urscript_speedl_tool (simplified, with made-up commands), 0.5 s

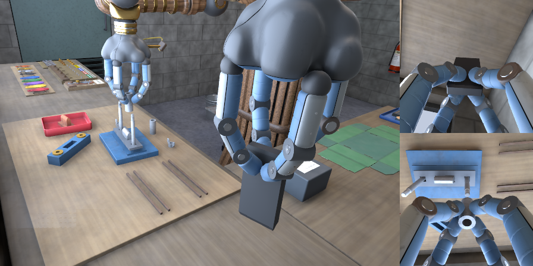R -194 288 803, -1 100 -1, -22 -1 -98, 17, tips 0 -18 179, 20 0 178, -1 19 179, -18 0 178. L 93 170 287, 0 100 1, 99 0 15, 17, tips 0 18 178, 17 3 177, -4 -18 178, -19 -4 177. Base. Camera 1362, 3 44 90, 100 -7 0

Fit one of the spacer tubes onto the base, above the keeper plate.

right: speedl(in_tool([0.011, -0.007, -0.002, 0.00, 0.00, 0.00]), a=5)
right: rq_move(252)
right: set_thumb([0.000, 0.000, 0.000])
right: set_index([0.000, 0.000, 0.000])
right: set_middle([0.000, 0.000, 0.000])
right: set_ring([0.000, 0.000, 0.000])
left: speedl(in_tool([-0.001, -0.001, 0.001, 0.00, 0.00, 0.00]), a=5)
left: rq_move(253)
left: set_thumb([0.000, 0.000, -0.002])
left: set_index([0.000, 0.000, 0.000])
left: set_middle([0.000, 0.000, 0.000])
left: set_ring([0.000, 0.000, 0.000])
set_base([0.000, 0.000, 0.000])
